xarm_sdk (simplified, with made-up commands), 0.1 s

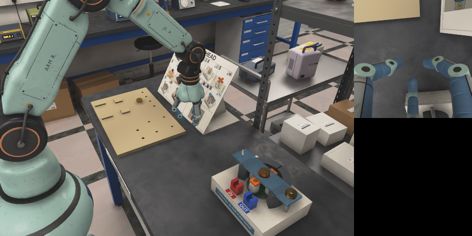R 476 -125 132, 0 -1 -100, 60 -80 1, 38, tips 0 -27 146, 23 13 147, -23 13 146. Base. Camera -112 -650 691, 58 58 -58, 70 -72 -3
arm.set_servo_cartesian([475.9, -124.9, 132.2, 179.6, 0.3, 37.2])
arm.set_gripper_position(225)
arm.move_thumb(0.0, -27.1, 146.5)
arm.move_index(23.3, 13.3, 146.9)
arm.move_middle(-23.0, 13.2, 146.4)
base.move(0.0, 0.0, 0.0)

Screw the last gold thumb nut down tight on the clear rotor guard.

arm.set_servo_cartesian([484.2, -79.2, 126.2, 180.0, -0.1, 46.2])
arm.set_gripper_position(226)
arm.move_thumb(0.0, -27.1, 146.4)
arm.move_index(22.6, 12.7, 146.8)
arm.move_middle(-23.1, 13.4, 146.3)
base.move(0.1, 0.2, 0.0)
